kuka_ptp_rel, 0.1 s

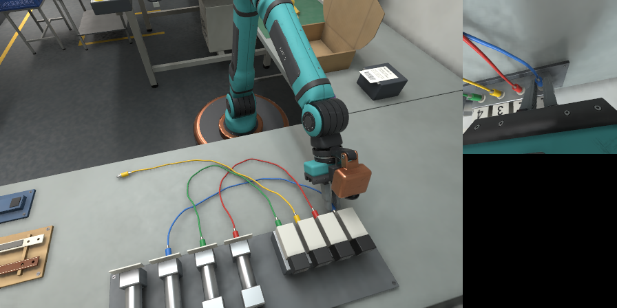R joints -22 2 109 -6 28 8, 753 262 50, 63 20 -75, -30 95 0, 13. Camera 1035 35 625, -60 -6 -80, -7 100 -3

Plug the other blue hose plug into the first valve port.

PTP_REL {A1 -0.05, A2 0.29, A3 -0.27, A4 -0.04, A5 0.00, A6 0.07}
GRIP(0.3)
